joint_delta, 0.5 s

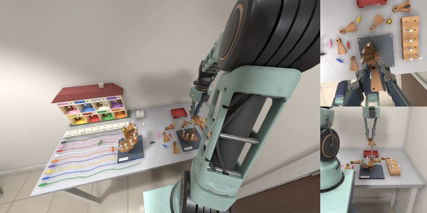R joints 24 13 -1 111 0 56 -34, 411 -182 259, 0 0 -100, 14 -99 0, 20. Torso joints 385. Base. Camera 2 118 728, 73 -15 -67, -21 -98 0

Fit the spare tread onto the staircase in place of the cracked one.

R528482496531499489399480 B500500500
